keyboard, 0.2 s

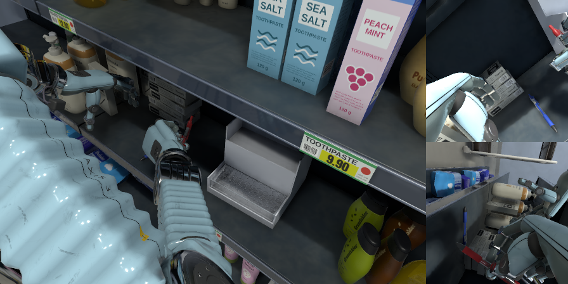R -66 507 540, 58 52 63, -74 2 67, 6, tips 17 75 126, 26 96 127, 7 97 127, -10 64 58, -22 63 51. L -238 486 627, 0 100 0, -64 0 -77, 108, tips 16 -23 126, 25 -155 127, 6 -155 127, -11 -156 122, -28 -156 103. Camera 1041, 2 68 73, 100 -3 0

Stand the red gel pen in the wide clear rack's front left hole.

R> d14 r7 s9 i6 q3 l4 x6
